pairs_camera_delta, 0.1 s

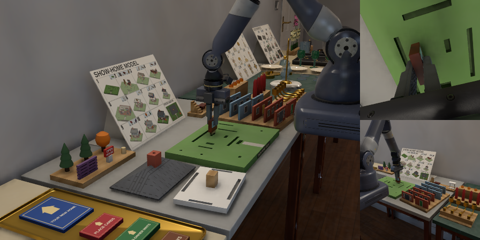R 117 5 1419, 1 95 30, 88 13 -46, 13. Base. Camera 509, -1 -95 -30

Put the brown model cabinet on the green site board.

position x=-1 y=+5 z=+2 grip=-13 | base forward=+0 left=+0 turn_left=+0.0
